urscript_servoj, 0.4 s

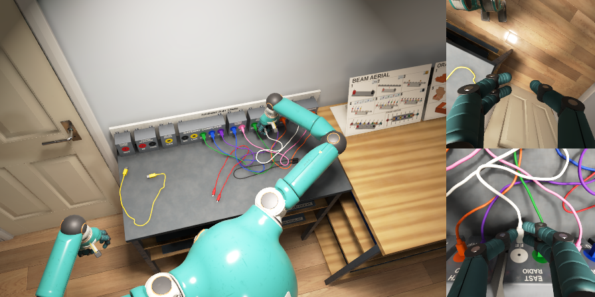R joints 107 117 -91 102 103 -78 -62, 403 -547 74, 7 -3 -100, 37 93 0, 6, tips 0 -13 145, 12 10 146, -12 10 146. L joints 98 103 -55 124 112 -95 -42, 381 329 147, 0 -1 -100, 1 100 -1, 28, tips 0 23 145, 12 -22 146, -12 -22 146. Torso joints 409. Base. Camera -154 212 1384, 39 -35 -85, -64 -77 2
servoj([1.8754, 2.0463, -1.5962, 1.7777, 1.8055, -1.3568, -1.0776]) # right
rq_move(244) # right
set_thumb([0.000, -0.013, 0.145]) # right
set_index([0.012, 0.010, 0.146]) # right
set_middle([-0.012, 0.010, 0.146]) # right
servoj([1.7036, 1.7990, -0.9521, 2.1667, 1.9598, -1.6645, -0.7286]) # left
rq_move(199) # left
set_thumb([0.000, 0.023, 0.145]) # left
set_index([0.012, -0.022, 0.146]) # left
set_middle([-0.012, -0.022, 0.146]) # left
set_torso([0.409])
set_base([0.000, 0.000, 0.0000])

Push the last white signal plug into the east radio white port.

servoj([1.8665, 2.0364, -1.6030, 1.7618, 1.8020, -1.3397, -1.0861]) # right
rq_move(255) # right
set_thumb([0.000, 0.000, 0.140]) # right
set_index([0.012, -0.001, 0.142]) # right
set_middle([-0.012, 0.000, 0.142]) # right
set_index([0.012, -0.022, 0.147]) # left
